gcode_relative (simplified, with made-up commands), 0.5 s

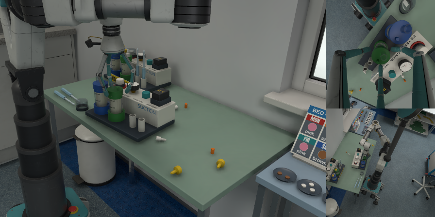R 272 -129 940, 2 0 -100, 95 32 2, 71, tips 0 -42 199, 36 22 199, -36 21 199. Base. Camera -241 -1096 1394, 55 72 -44, 80 -59 3

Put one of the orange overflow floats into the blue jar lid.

G91 G1 X0.2 Y-0.2 Z47.7
